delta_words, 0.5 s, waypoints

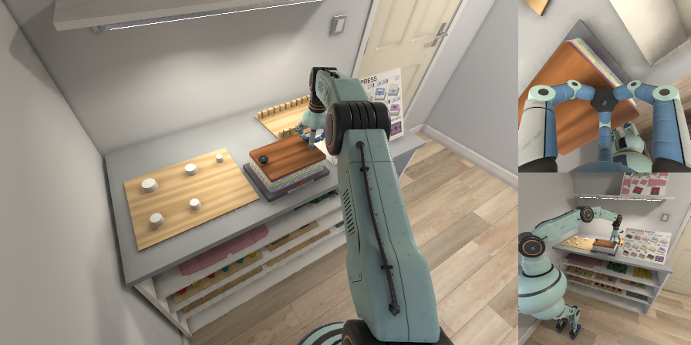R 197 593 726, 0 100 0, 74 0 -67, 25, tips 0 -22 131, 18 11 132, -16 10 132. Base. Head -27 46. Camera 1561, 0 72 69, 100 0 0

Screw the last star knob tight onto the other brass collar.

R right 0 tipaway 0 open 21t500491501i508505500m490506500 B500500500 E500501
